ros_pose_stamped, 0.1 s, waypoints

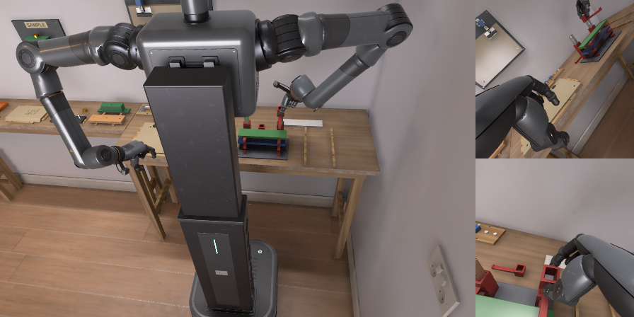R 395 -217 985, 4 39 -92, 97 -23 -6, 14, tips 17 23 123, 25 63 125, 6 45 64, -14 43 56. L 102 304 943, 30 -7 -95, -86 41 -30, 32, tips 17 -13 123, 26 -79 125, 6 -44 75, -13 -40 67. Base. Camera -735 -212 1772, 72 13 -68, 11 -99 -7
right_pose: {position: {x: 0.3950, y: -0.2170, z: 0.9848}, orientation: {x: -0.774, y: -0.601, z: -0.138, w: 0.145}}
right_gripper: {position: 0.0138}
right_thumb: {thumb_x: 0.0169, thumb_y: 0.0234, thumb_z: 0.1233}
right_index: {index_x: 0.0249, index_y: 0.0628, index_z: 0.1248}
right_middle: {middle_x: 0.0056, middle_y: 0.0447, middle_z: 0.0637}
right_ring: {ring_x: -0.0136, ring_y: 0.0431, ring_z: 0.0560}
left_pose: {position: {x: 0.1022, y: 0.3037, z: 0.9427}, orientation: {x: -0.530, y: 0.834, z: -0.113, w: 0.107}}
left_gripper: {position: 0.0317}
left_thumb: {thumb_x: 0.0167, thumb_y: -0.0133, thumb_z: 0.1234}
left_index: {index_x: 0.0265, index_y: -0.0793, index_z: 0.1248}
left_middle: {middle_x: 0.0056, middle_y: -0.0438, middle_z: 0.0751}
left_ring: {ring_x: -0.0131, ring_y: -0.0401, ring_z: 0.0667}
base: {forward: 0.0000, left: 0.0000, turn_left: 0.000}

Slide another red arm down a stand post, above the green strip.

right_pose: {position: {x: 0.3949, y: -0.2166, z: 0.9666}, orientation: {x: -0.773, y: -0.601, z: -0.138, w: 0.145}}
right_gripper: {position: 0.0000}
right_thumb: {thumb_x: 0.0213, thumb_y: 0.0471, thumb_z: 0.1164}
right_index: {index_x: 0.0230, index_y: 0.0401, index_z: 0.1155}
right_middle: {middle_x: 0.0056, middle_y: 0.0448, middle_z: 0.0636}
right_ring: {ring_x: -0.0134, ring_y: 0.0422, ring_z: 0.0568}
left_pose: {position: {x: 0.1020, y: 0.3034, z: 0.9422}, orientation: {x: -0.532, y: 0.834, z: -0.108, w: 0.101}}
left_gripper: {position: 0.0324}
left_thumb: {thumb_x: 0.0166, thumb_y: -0.0132, thumb_z: 0.1238}
left_index: {index_x: 0.0265, index_y: -0.0798, index_z: 0.1248}
left_middle: {middle_x: 0.0056, middle_y: -0.0439, middle_z: 0.0742}
left_ring: {ring_x: -0.0133, ring_y: -0.0401, ring_z: 0.0661}
base: {forward: 0.0008, left: 0.0000, turn_left: 0.000}
